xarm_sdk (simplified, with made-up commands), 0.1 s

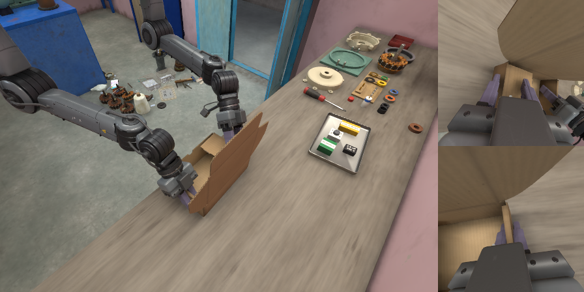R 591 -106 807, 55 1 -83, 7 -100 4, 14. L 574 106 862, 60 -35 -72, 5 -88 48, 47. Base. Camera 827 -270 1409, -42 48 -77, 74 68 2
right.set_servo_cartesian([591.1, -106.5, 806.9, 177.3, -33.6, 5.4])
right.set_gripper_position(131)
left.set_servo_cartesian([574.0, 105.6, 862.1, 146.4, -30.7, 22.1])
left.set_gripper_position(429)
base.move(0.0, 0.0, 0.0)

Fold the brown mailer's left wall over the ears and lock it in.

right.set_servo_cartesian([588.5, -107.4, 797.6, 176.2, -34.7, 6.0])
right.set_gripper_position(100)
left.set_servo_cartesian([572.0, 101.5, 857.7, 156.7, -33.0, 16.7])
left.set_gripper_position(375)
